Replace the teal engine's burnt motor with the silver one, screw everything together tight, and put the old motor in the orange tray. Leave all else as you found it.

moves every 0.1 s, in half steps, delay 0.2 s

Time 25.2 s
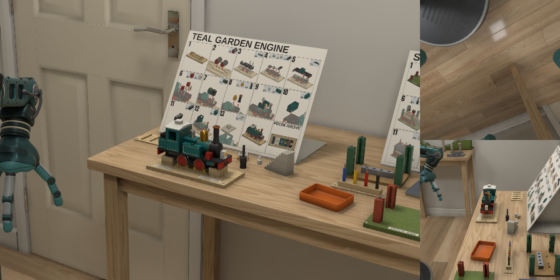C519 R397656589500600500502500600148t500416653i573542653m427542653e391572547

hold
R503498505503504496500t500506500i495497500m505497500
R510498514505510493500t500512500i490494500m510494500
R519492530511522484500i490494500m510494500
R532486548518536475500t500509500i491495500m509495500
R544476562526550468500t500506500i491495500m509495500
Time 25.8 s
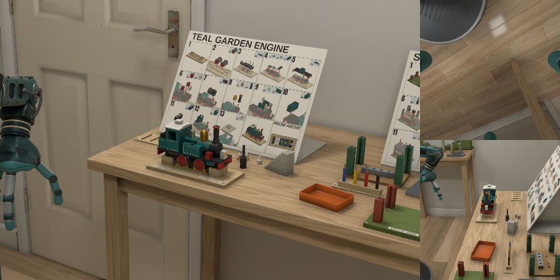C519 R400655592506600504509496599131t500426653i564537653m436537653e391571547

R551468568530560465500t500505500i491495500m509495500
R550460565534566465500t500505500i491495500m509495500
R547458559534570469500t500507500i491495500m509495500
R543454548533574473500t500508500i490495500m510495500
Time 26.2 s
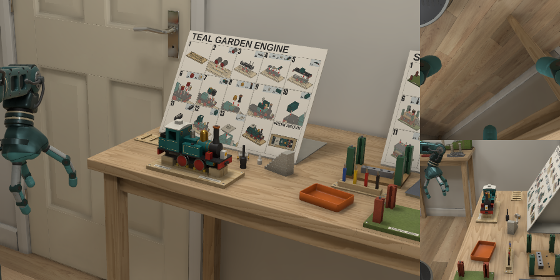C519 R410649606533593516543470585111t500433653i554531653m446531653e391571549

R537452543534576477500t500508500i490494500m510494500
R530452536533576483500t500508500i490494500m510494500
R523454530533576487500t500508500i490494500m510494500
R516456525532576491500t500508500i490494500m510494500
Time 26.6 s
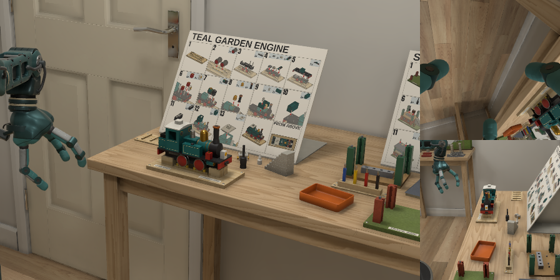C519 R418639615555582512572445543087t500443653i543525653m457525653e391570551

R507458521533578497500t500508500i489494500m511494500
R499460520532578503500t500511500i489494500m511494500
R492462521531578507500t500512500i489494500m511494500
R484466522531576511500t500512500i489494500m511494500
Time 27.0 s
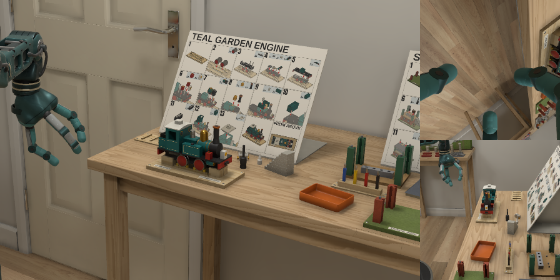C519 R420630620560580498579440487062t500453653i531518653m469518653e392570553

R476466524532576516500t500513500i495497500m505497500
R467468527533574522500t500513499i495497499m505497499
R462466532532574526500t500507499
R457464537531572532500t500507497i487493495m513493495
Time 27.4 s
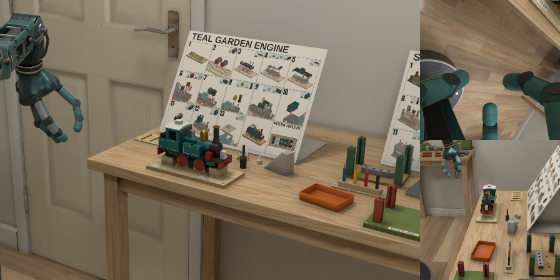C519 R415624624546588487563457435038t500469653i522513653m478513653e392569555

R452462545530570536500t500502500i499500500m501500500
R450460546530564538500t500503501
R452462545527554535500
R461468536519540530500t500502499i497498499m503498499
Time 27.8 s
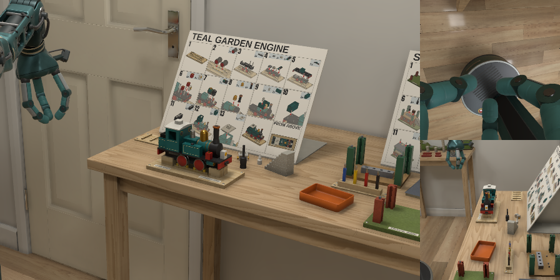C519 R405616633517598491530486406027t500474652i517510651m483510651e392569557

R474476524513528520500t500502500i501501500m499501500
R488486512508516512500t500501500
R495494505
hold
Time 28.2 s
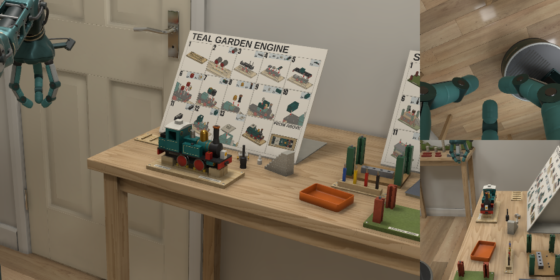C519 R398611639501600500509500400027t500477652i519511652m481511652e392568558

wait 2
B501500497
B504500488
B507500475
R502502502 B511500462
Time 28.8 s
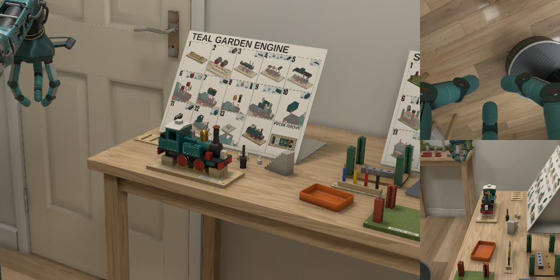C519 R399611639500600500508500400030t500477652i520512652m480512652e393568558

R504502503 B514499451
B518499441
R504500501 B520499433
B523499427
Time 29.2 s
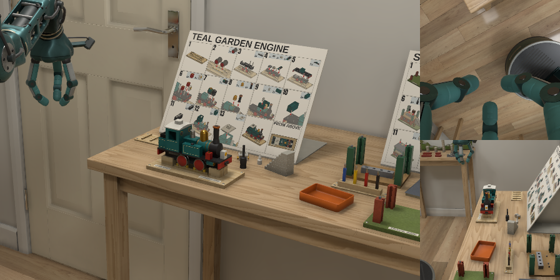C519 R414611642500600500497500400030t500477652i520512652m480512652e400568562

B524498422
B525498418
R502502500 B524498418
B524498419
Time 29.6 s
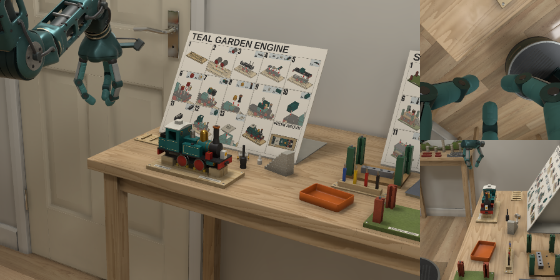C519 R443611643500600500476500403030t500477652i520512652m480512652e413568568

B523498422
B522498428
B520499436
B517499444
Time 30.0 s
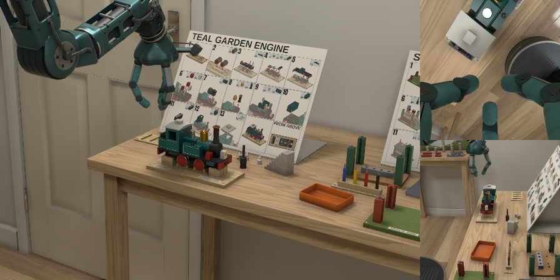C519 R474611636500600500455500411030t500477652i520512652m480512652e427568571

R498498500 B514499453
R498498500 B511499464
B507500477
R498500502
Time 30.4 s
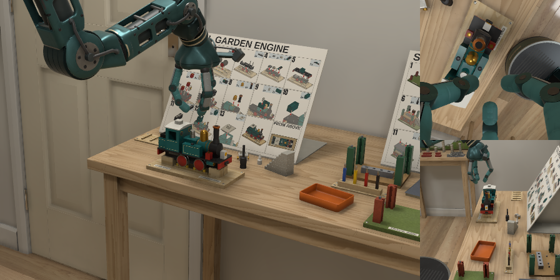C519 R494611628500600500441500419030t500477652i520512652m480512652e436568571

R496498501
hold
hold
hold
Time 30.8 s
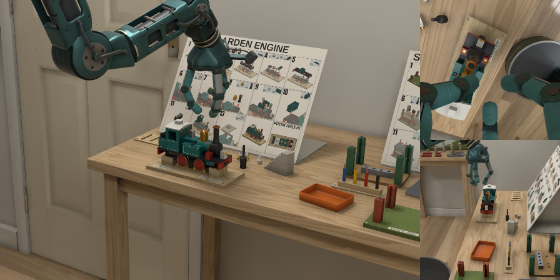C519 R496611627500600500439500421030t500477652i520512652m480512652e437568571

hold
hold
B507500500
B519500500
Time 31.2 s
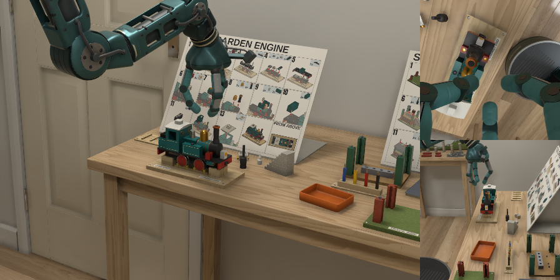C519 R496611627500600500439500421030t500477652i520512652m480512652e437568571

B527500500
B522500500
hold
hold
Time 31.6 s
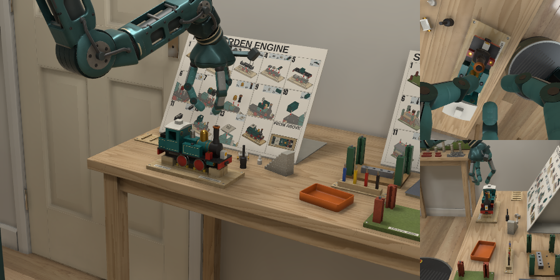C519 R501610632501600500439500421030t500477652i520512652m480512652e443568577

hold
hold
hold
hold
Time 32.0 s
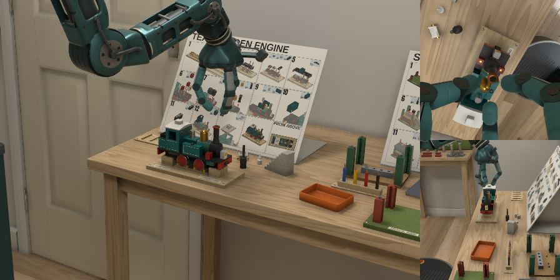C519 R502610633500600500439500421030t500477652i520512652m480512652e443568577

hold
hold
hold
hold
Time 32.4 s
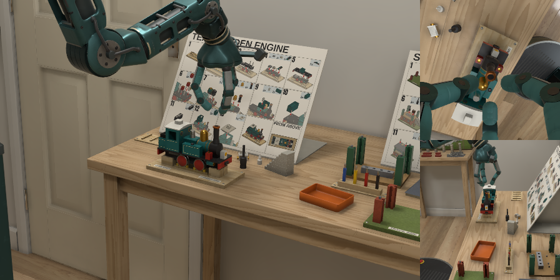C519 R503611634500600500439500421030t500477652i520512652m480512652e443568577

R496514497t500501500i499500500m501500500
R498532502t500502499i497498499m503498499
R496552501t500508497i490494496m510494496
R496560499500498500500t500501500i499499500m501499500
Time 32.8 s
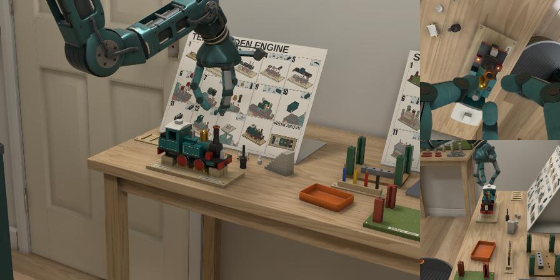C519 R502612633500600500439500421029t500477652i520511652m480511652e442569576

R494554497t500506498i493496497m507496497
R498536498t500497502i504502502m496502502
R498518500
R500508500t500496502
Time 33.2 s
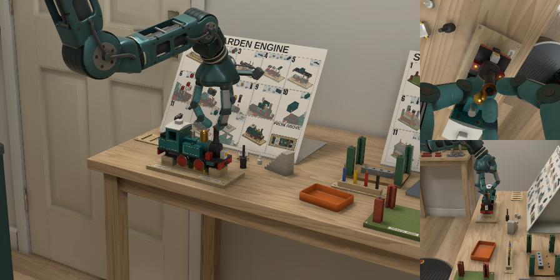C519 R501623633500600500440500420017t500482651i514508650m486508650e441569575

Rt500498501
hold
Rt500503500i499499501m501499501
Rt500506500i497498501m503498501
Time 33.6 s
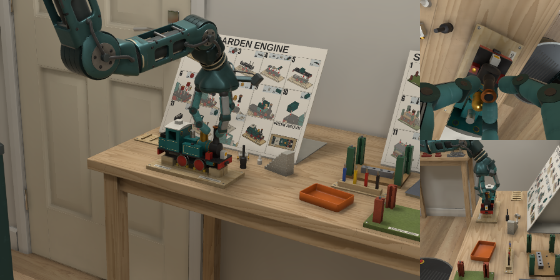C519 R501625633500600500440500420025t500478653i518510652m482510652e441569575

hold
Rt500506500i495497500m505497500
Rt500506500i495497500m505497500
Rt500501500i495497500m505497500
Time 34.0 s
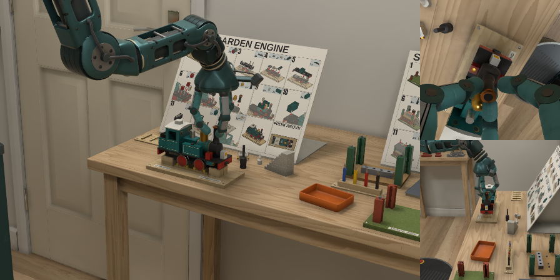C519 R501625633500600500440500420018t500483653i515509653m485509653e441569575

Rt500499499i495497499m505497499
Rt500501499i498499499m502499499
Rt500510496i492495495m508495495
Rt500517493i485491491m514491491
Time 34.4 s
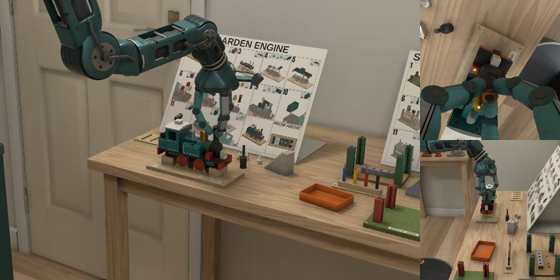C519 R501625633500600500440500420011t500484653i511507653m489506653e441569575

R500500500500498500500t500520490i480488486m520488486
R500498500500484500500m519488487
R500498500500464500500i481488487
R500498500500436500500t500517491i481488487
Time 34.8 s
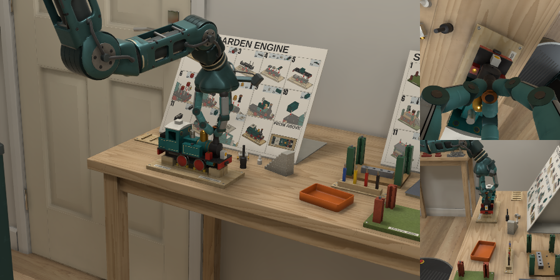C519 R501625633500600500441500419007t500487653i510506652m490506652e441569575

R500498500500414500500i481488487
R500498502500400500500
R500498502500398500500
R500498502500398502500
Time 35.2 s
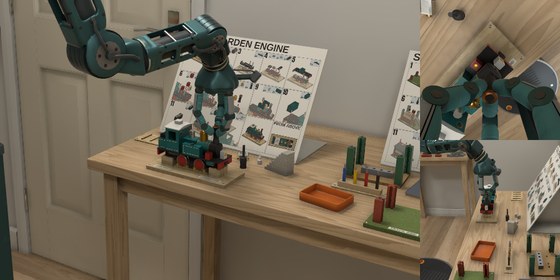C519 R501625633501600500485500401007t500487653i510506652m490506652e446567576

R500498502500398502500
R500498502500398502500t500518491i481487487m518488488
R500498502500398500500i481487487m518488488
R498498502500398500500t500517491i481487487m518488488
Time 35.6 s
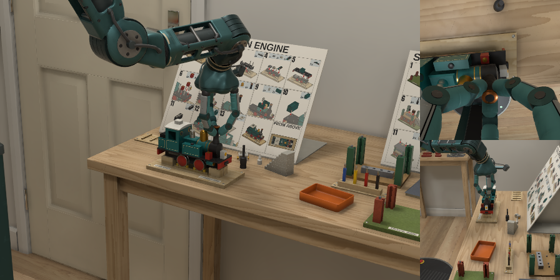C519 R501625633500600500555499416007t500487653i510506652m490506652e458561582

R498498500500398500500i481487487m518488487
R498500500500398500500i481487487m518488487
R498500502498398500500i481487486m518488487
R498498500498398500500i481487486m518488487
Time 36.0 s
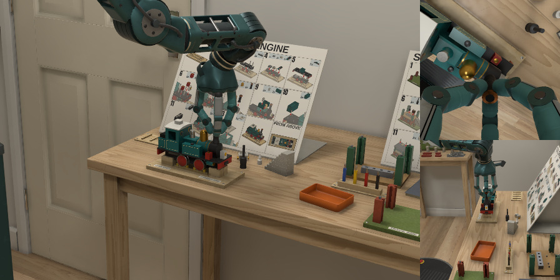C519 R501625633501600501596500473007t500488653i510506652m490506652e467551591

R498498500498398500500i481487487m518488488
R498500500498396500500i481487487m518488487
R498500502498396498500i481487487m518488487
R498500502498398498500i482487487m518488487
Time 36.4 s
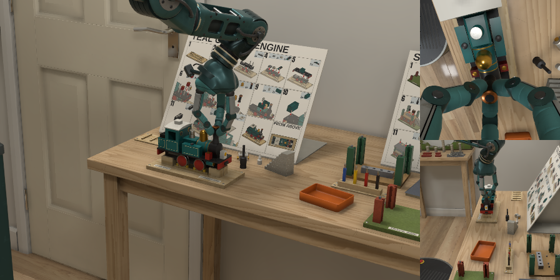C519 R501625633500600501590500544007t500488653i510506652m490506652e471541601

R498500500498398498500i482487487m518487487
R500500500498396498500i482487487m518487487
R500500500500396498500i482487487m518487487
R500500500500396498500i482487487m518487487
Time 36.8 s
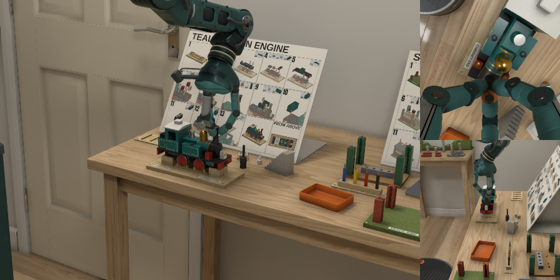C519 R501625633499600501539500592007t500487653i510506652m490506652e464545604

R500500500500398498500i482487487m518487487
R500500500501398496500i482487487m518487487
R500500500501396496500i482487487m518487487
R500500500501396496500i482487487m518487487
